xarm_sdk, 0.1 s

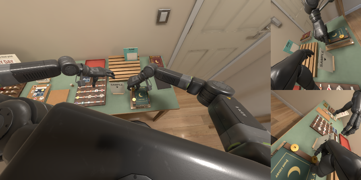R 355 126 78, 1 -1 -100, -32 95 -1, 18, tips 16 24 124, 15 70 125, 7 44 66, -9 40 58, -22 40 53. L 308 314 163, 0 0 -100, -73 68 0, 96, tips 15 23 117, 21 -117 118, 4 -118 119, -13 -118 115, -28 -115 94. Base. Head 17 62. Camera 53 21 670, 45 14 -88, 29 -96 0
right.set_servo_cartesian([355.2, 126.3, 78.2, -179.2, 0.3, -161.1])
right.set_gripper_position(156)
right.move_thumb(15.7, 24.3, 124.2)
right.move_index(15.5, 70.4, 125.3)
right.move_middle(6.6, 43.6, 65.8)
right.move_ring(-9.2, 39.9, 57.7)
right.move_little(-21.9, 40.2, 52.9)
left.set_servo_cartesian([307.7, 313.9, 162.8, 179.9, 0.0, -133.1])
left.set_gripper_position(850)
left.move_thumb(15.0, 23.3, 117.1)
left.move_index(21.0, -117.0, 117.7)
left.move_middle(3.9, -117.5, 118.9)
left.move_ring(-12.5, -118.0, 114.9)
left.move_little(-28.3, -114.9, 94.4)
base.move(0.0, 0.0, 0.0)
head.move(16.9, 61.9)

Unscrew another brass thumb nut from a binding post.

right.set_servo_cartesian([353.7, 127.3, 78.4, -179.7, 0.2, -182.4])
right.set_gripper_position(191)
right.move_thumb(15.8, 22.3, 124.2)
right.move_index(15.5, 72.0, 125.3)
right.move_middle(6.6, 43.6, 71.8)
right.move_ring(-10.2, 40.4, 61.7)
right.move_little(-20.9, 39.3, 58.0)
left.set_servo_cartesian([307.5, 314.8, 162.4, 180.0, 0.0, -133.0])
left.move_thumb(15.1, 23.0, 117.2)
left.move_index(21.1, -116.9, 117.1)
left.move_middle(3.9, -118.3, 118.5)
left.move_ring(-12.6, -117.9, 114.6)
left.move_little(-28.1, -115.2, 94.1)
